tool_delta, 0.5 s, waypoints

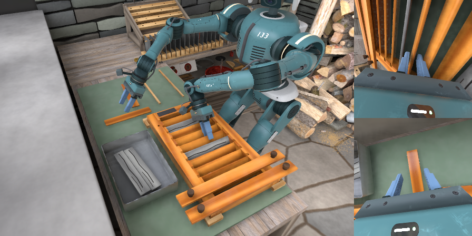R -232 661 847, -50 82 -28, -49 1 87, 56. L 127 700 694, 30 77 -57, -35 64 68, 20. Base. Camera 1544, 0 66 76, 100 0 0

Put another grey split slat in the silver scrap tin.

R500500500500500500500 L500499472500500500500 B500500500
